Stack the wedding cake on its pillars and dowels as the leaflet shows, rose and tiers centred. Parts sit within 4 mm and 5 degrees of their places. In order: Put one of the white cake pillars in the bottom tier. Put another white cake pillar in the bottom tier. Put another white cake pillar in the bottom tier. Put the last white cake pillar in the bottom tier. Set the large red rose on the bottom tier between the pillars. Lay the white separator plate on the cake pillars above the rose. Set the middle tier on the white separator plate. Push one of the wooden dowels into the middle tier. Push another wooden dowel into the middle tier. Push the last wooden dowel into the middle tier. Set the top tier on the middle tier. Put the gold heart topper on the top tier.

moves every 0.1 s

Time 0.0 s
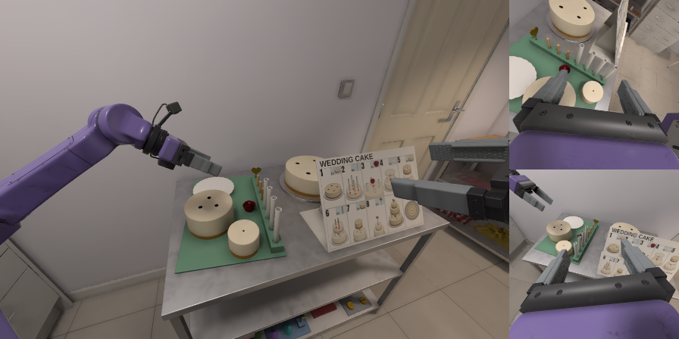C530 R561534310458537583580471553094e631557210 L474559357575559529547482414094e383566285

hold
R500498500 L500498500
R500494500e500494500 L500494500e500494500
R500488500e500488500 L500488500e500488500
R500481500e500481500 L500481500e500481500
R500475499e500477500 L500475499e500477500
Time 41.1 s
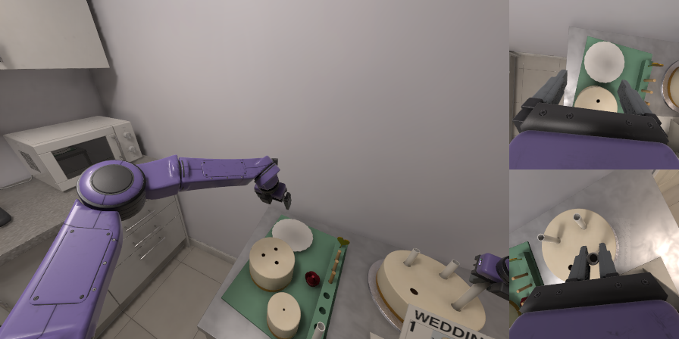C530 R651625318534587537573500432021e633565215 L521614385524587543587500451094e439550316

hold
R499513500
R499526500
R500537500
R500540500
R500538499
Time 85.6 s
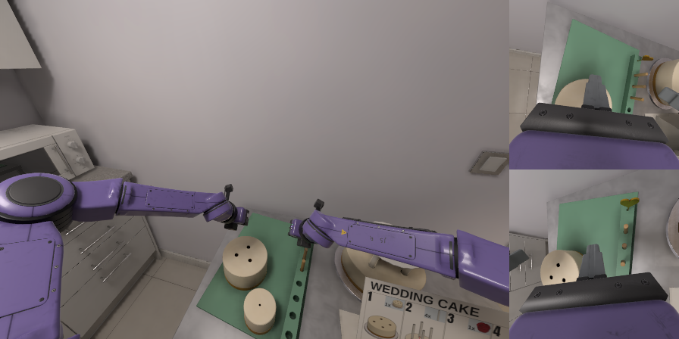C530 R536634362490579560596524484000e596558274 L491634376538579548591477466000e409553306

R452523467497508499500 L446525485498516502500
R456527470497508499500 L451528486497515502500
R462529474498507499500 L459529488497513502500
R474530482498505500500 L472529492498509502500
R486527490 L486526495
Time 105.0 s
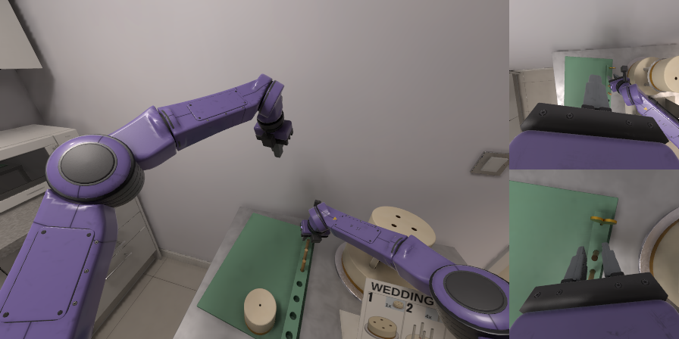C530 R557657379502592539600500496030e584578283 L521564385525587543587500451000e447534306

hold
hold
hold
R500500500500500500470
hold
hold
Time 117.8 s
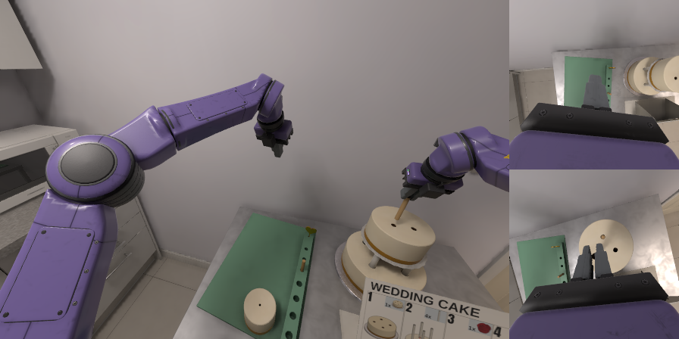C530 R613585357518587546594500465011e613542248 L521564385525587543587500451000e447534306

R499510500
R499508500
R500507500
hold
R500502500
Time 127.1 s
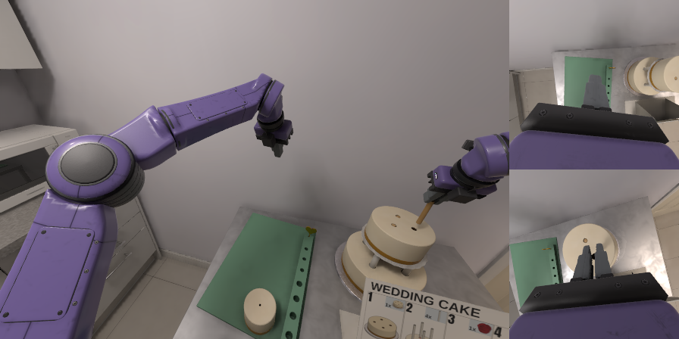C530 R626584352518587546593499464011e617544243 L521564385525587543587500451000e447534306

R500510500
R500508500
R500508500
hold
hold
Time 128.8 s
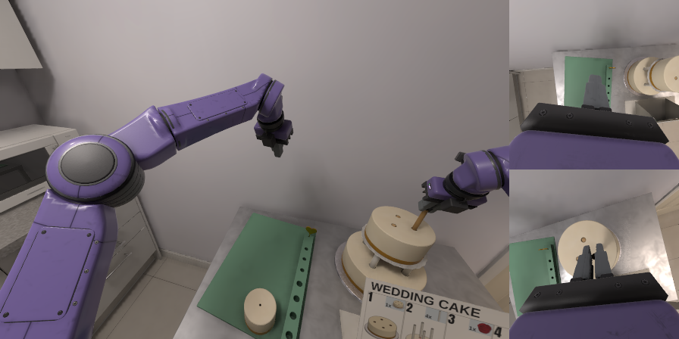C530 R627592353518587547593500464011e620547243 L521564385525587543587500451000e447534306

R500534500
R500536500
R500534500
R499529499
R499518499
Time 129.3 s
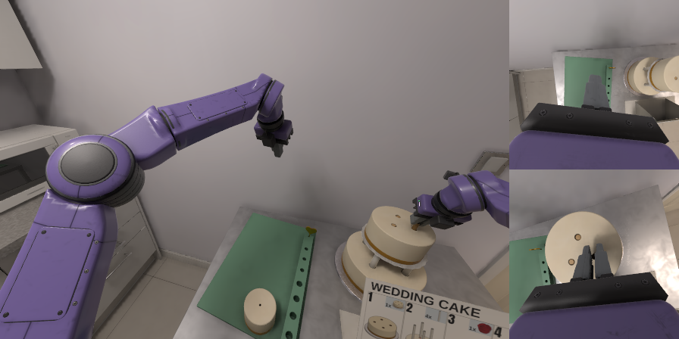C530 R627607353518587546593500464011e622552244 L521564385525587543587500451000e447534306

hold
hold
hold
R500500500500500500519
hold
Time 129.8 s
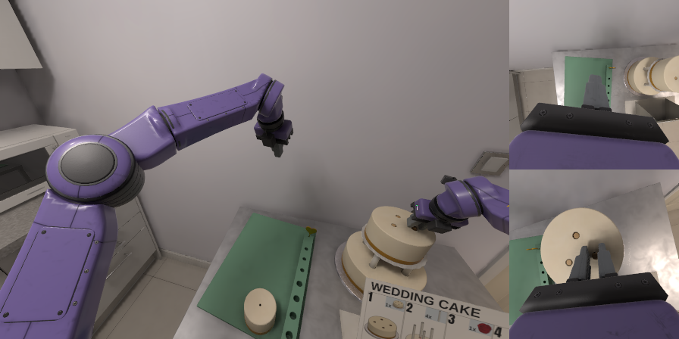C530 R627609353518587547593500464030e622553244 L521564385525587543587500451000e447534306

hold
hold
R500498500
R500488500
R500477500
R500472500
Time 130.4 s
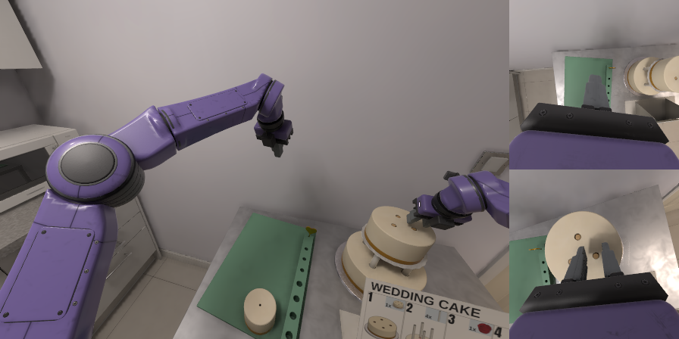C530 R627604353518587547593500464030e622552243 L521564385525587543587500451000e447534306

R499474500
R499484500
R500492500
hold
hold
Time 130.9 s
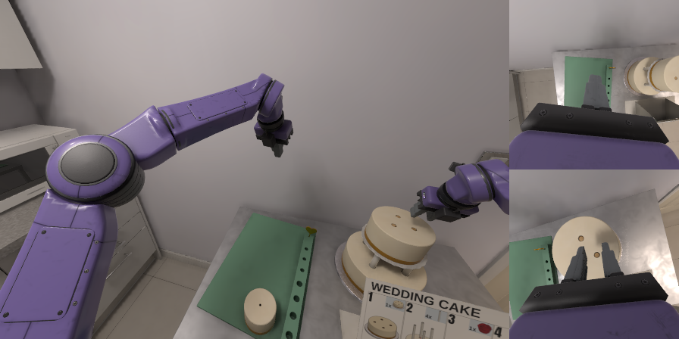C530 R627599353518587547593500464030e621549243 L521564385525587543587500451000e447534306

hold
R487503494501501501470 L497509494500502499500
R473506488501503501500 L494520487499504499500
R457510482502505502500 L491530480499506498500
R447512478502506502500 L488535476498507497500
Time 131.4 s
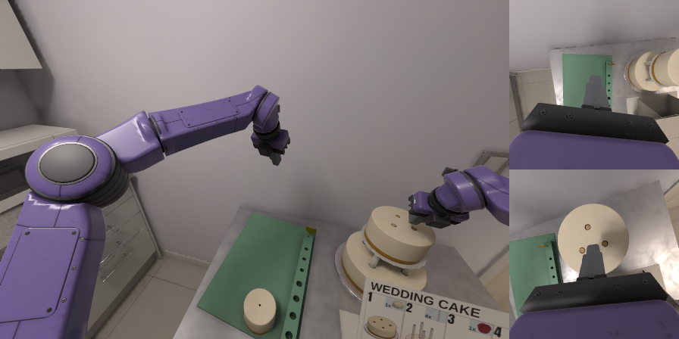C530 R617601349518586547592502461000e621548241 L519571381528586542584499447000e440535306

R442515476502506502500 L487539473498508497500e460506499
R440518477502506502500 L487542472498508497500
R441520478502507503500 L488543471497508497500
R441523479502507503500 L487544471497508497500
R442523479502507503500 L487544472497509497500
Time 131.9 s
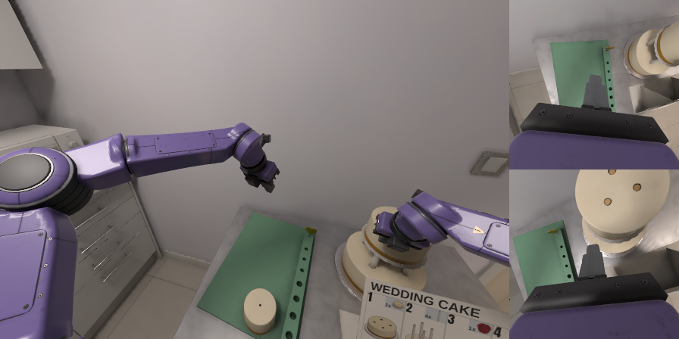C530 R591610339520585549587507452000e620545240 L514589368537586535577493437000e423539306

R441523480502506502500 L486544472498509497500
R442523480502506503500 L486544473498509497500
R442523480502506503500 L486544472498509497500
R442524479502506503500e475492528 L486544473497509498500
R442524479502506502500 L487544472497509498500
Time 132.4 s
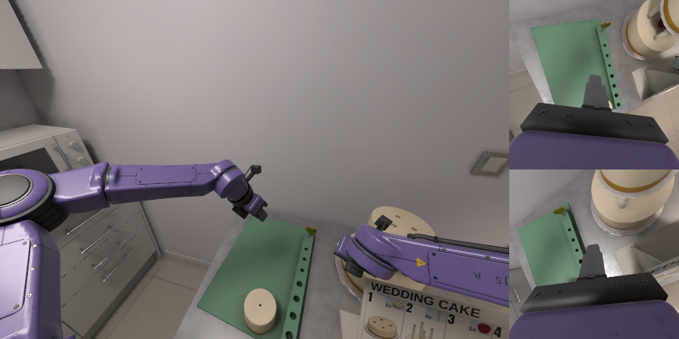C530 R566620330522584550582511444000e613542249 L508609356545585527568488427000e410548305

R442525479502507502500 L486545473497508497500
R443525478503507503500 L486544473498508497500
R445527477503507503500 L486545473498509497500
R447528476502506503500 L487544473498509497500
R449529475502506503500 L487545474498509497500
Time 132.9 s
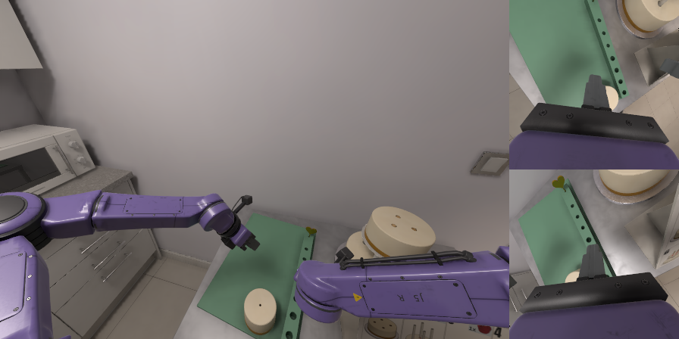C530 R542632320525583550575516436000e597542264 L502628345551584518557483419000e400559303

R451531475502506503500 L488544475498508497500
R452532474502506503500 L489543477498508498500
R453533474502506502500 L490542479498507498500
R457534475502505502500 L492539483498506498500
R463534478502505502500 L494536486499505498500
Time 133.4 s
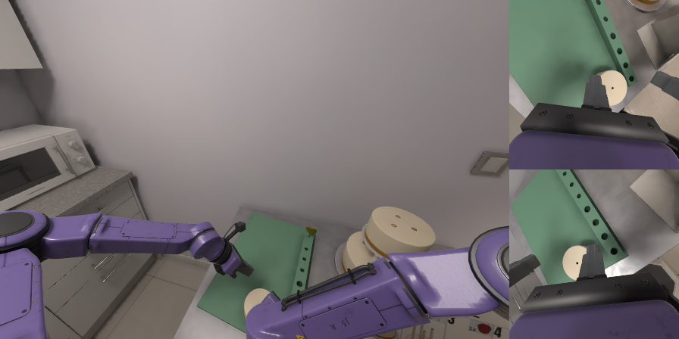C530 R521646308527582551569521430000e576550278 L498647335556582510547479414000e396568302

R475532485 L496531490
R487528493e478517509 L498526494
R496518498 L500516497500501500500
R499509499
hold
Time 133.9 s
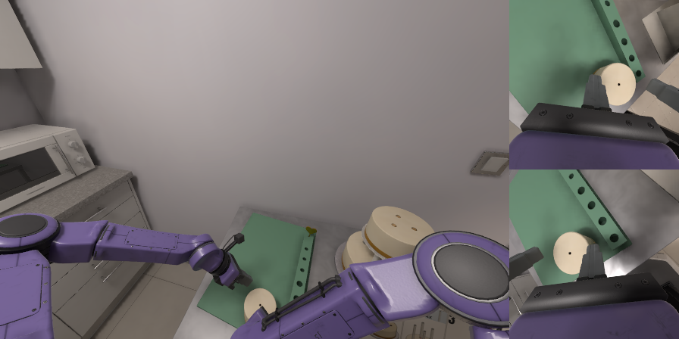C530 R516655306527582551567522429000e566556282 L497655333557582509545478413000e396571303

hold
hold
R500509501 L500509499
R501518501 L500518499
R501525501 L500525498
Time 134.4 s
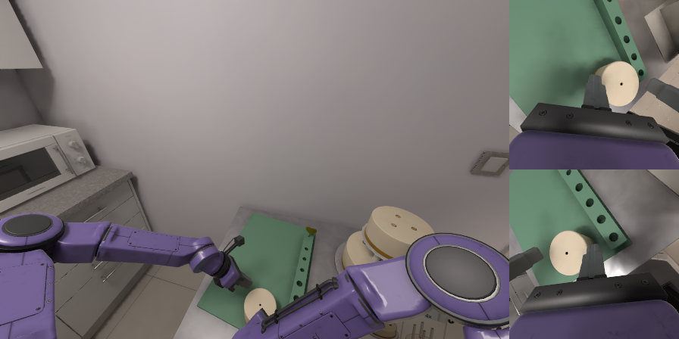C530 R516659306527582551567522429000e565558283 L497659333557582509544478413000e397571304

R500525501 L501525498
R499519502 L502518497
R497511504 L503511495
R496505505 L504504494
R496502505 L504501494
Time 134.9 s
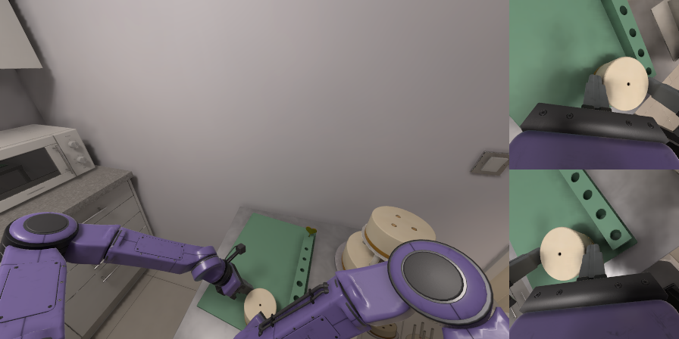C530 R515665307527582551567522429000e563564284 L498665331557582509545478413000e400574307

R497500504 L504500495
R497500504 L503500495499500500500
hold
hold
hold
R499489504 L503489498
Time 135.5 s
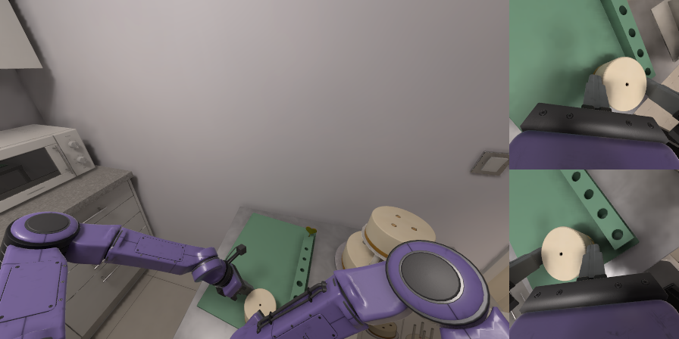C530 R515665308527582550567521429000e562564284 L499665331556582509545478414000e400573307

R501477506 L505477500
R507465513501497501500 L510465506500498499500
R514461520501494501500 L514461511500495499500
R520461527501491501500e535471486 L519461516499493499500
R523462531501490501500 L521462520499492499500
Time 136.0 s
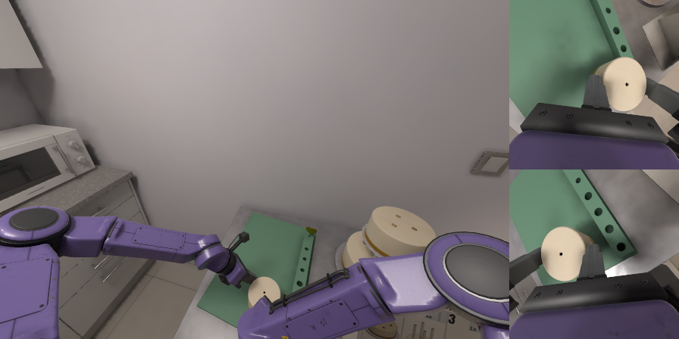C530 R519653313525582551570521432000e572556281 L502653335556582512550479416000e401568306

R525462533501490501500 L523464523499492499500
R525463534502491501500 L523464524500492499500
R526464534502491500500 L524465524500492499500
R526465535502491500500 L525466524500491499500
R527466536501490501500 L526467525500491499500
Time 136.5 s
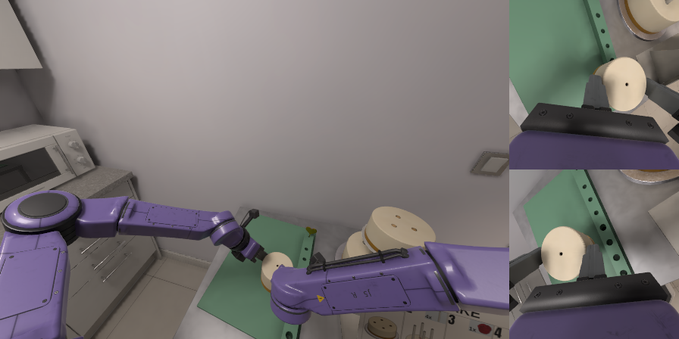C530 R530640325519582554578521441000e587548273 L510640345554582518559479422000e408562310

R527467536501490501500 L526467526500492499500
R527467536501490501500 L526467526499492499500
R527467536502491501500 L526467526500492498500
R527467535502491501500 L526467525500492498500
R526466535502491501500 L526467525500492499500
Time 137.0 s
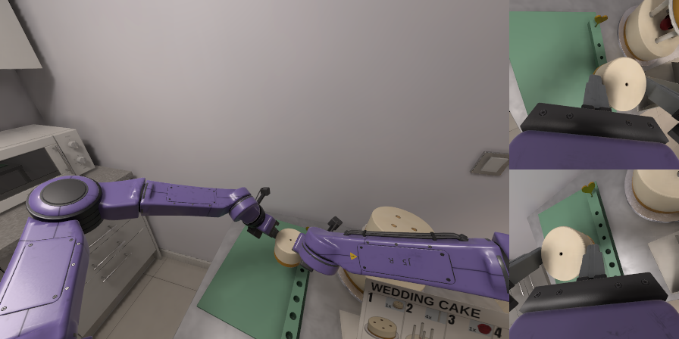C530 R543626342510583555585521453000e599546265 L521626359550583526570478432000e419556313

R526466535502490500500 L527467525500492499500
R526466536501490500500 L527467525500492499500
R527467536501490501500 L527467525500492498500
R526467536501491501500 L527467526501492498500
R526467535502491501500 L527467526501491499500
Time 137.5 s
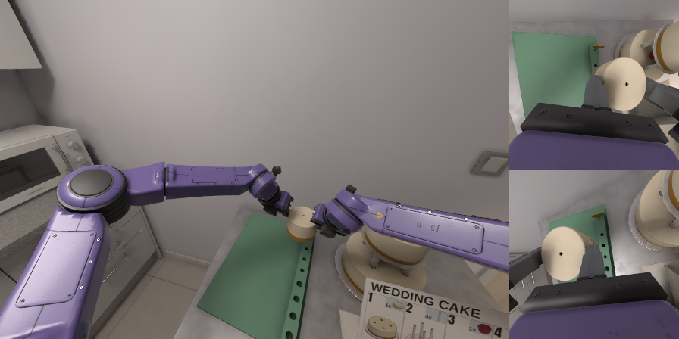C530 R556613357503583556591521464000e605548262 L531613371547583532578478442000e432552315

R525467535502491501500 L527467525501491499500
R526468535502490501500 L528467525500492499500
R525468536501490501500 L528468525500492498500
R525469536501491501500 L528469526500492499500
R524469536501491501500 L527469526501492499500
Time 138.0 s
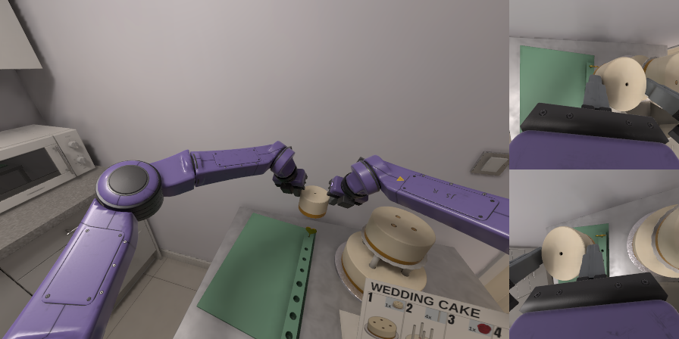C530 R568600373495583556595521477000e604551265 L542600383542583538585478453000e449550316

R522471534502491500500 L526471525501492499500
R520473531502492500500 L525473522501493498500
R516478525502493501500 L522478517501494498500
R510483519501495501500 L517482512501496498500
R504489511501496501500 L511488506
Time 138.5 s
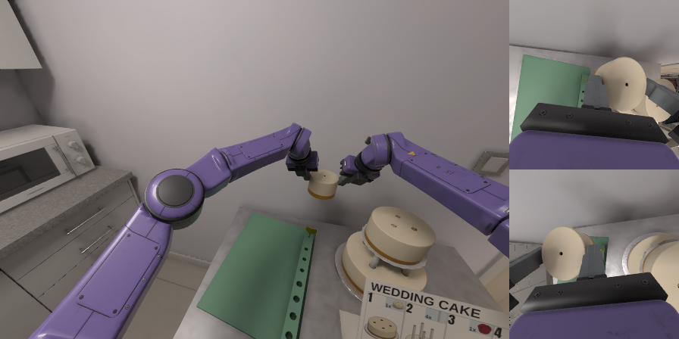C530 R578590385489582556597522487000e596555272 L550590393537583542590479462000e468553313

hold
L504496498500500499500
hold
hold
hold
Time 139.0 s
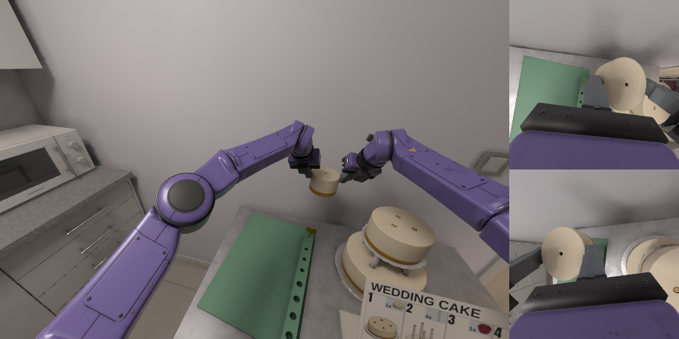C530 R579589387489582556597521488000e595556273 L552589394537583543591479463000e471555313

hold
B500500499
B500500496
B500500493
R495497499 L503497497 B500500490
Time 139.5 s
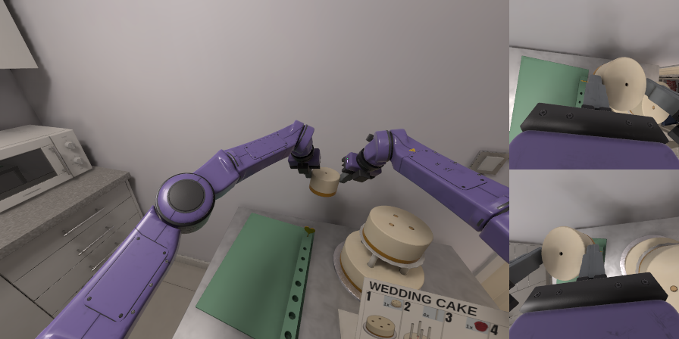C530 R579589387489582556597521488000e595556273 L552589394537583543591479463000e471555312

B500500488
B500500486
B500500485
B500500484
B500500483
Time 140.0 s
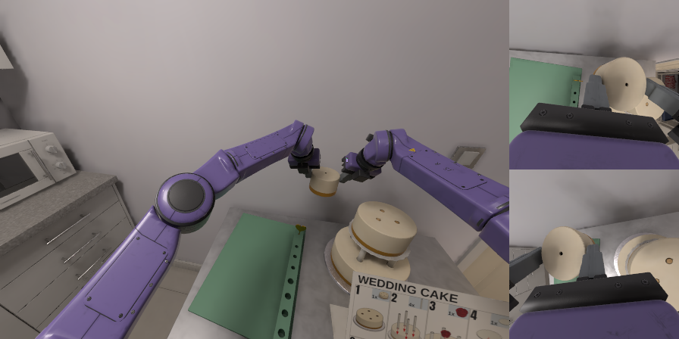C530 R579589387489582556597521488000e595556274 L551589394537583543591479463000e470554312

B500500483
B500500483
B500500484
B500500485
B500500486
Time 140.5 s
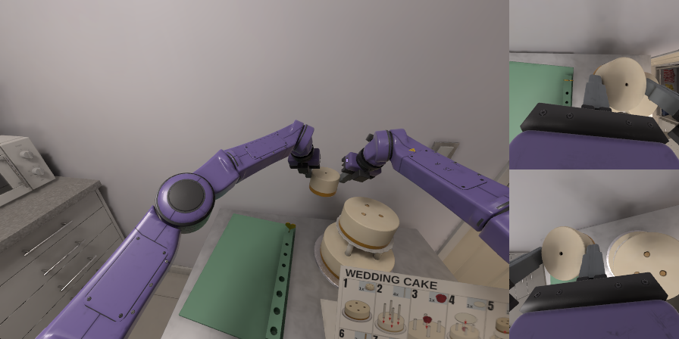C530 R579589387489582556597521488000e594556274 L551589394537583543591479463000e470555312

B500500488
B500500490
B500500493
B500500496
hold
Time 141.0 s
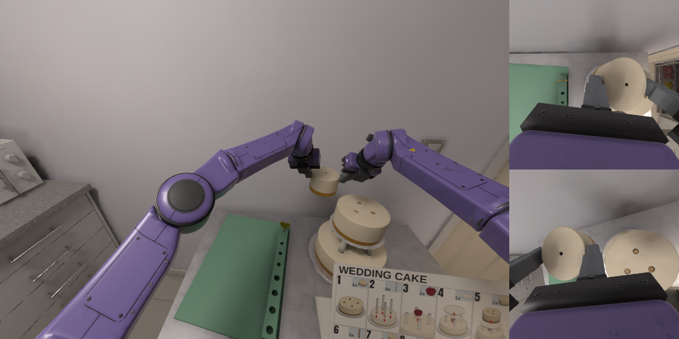C530 R579589387489582556597521488000e595556273 L551589394536583543591479463000e471555313

B500500498
B500500496
B500500493
B500500490
B500500488
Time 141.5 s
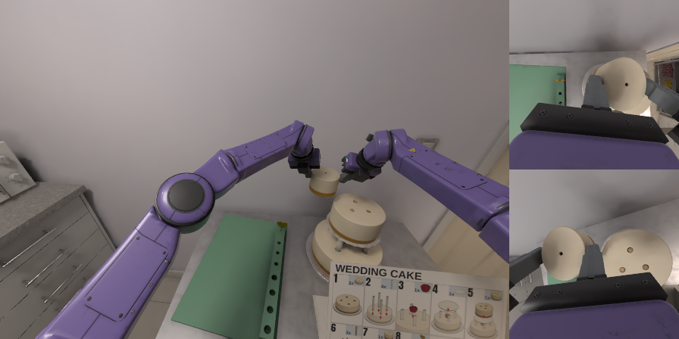C530 R579589387489582556597521488000e595556274 L551589394537583543591479463000e471554312

B500500486
B500500485
B500500484
B500500483
B500500483
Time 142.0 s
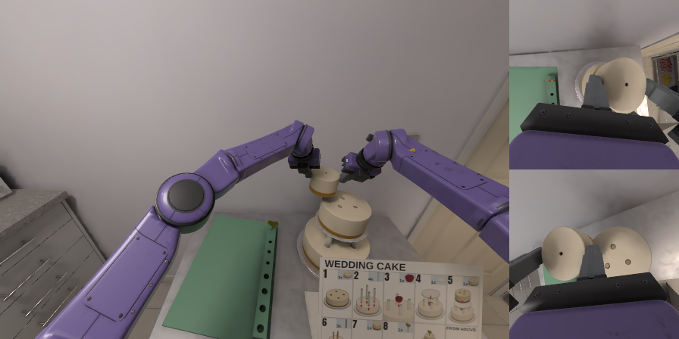C530 R579589387489582556597521488000e594556274 L551589394537583543591479463000e470554312

B500500483
B500500484
B500500485
B500500488
B500500490
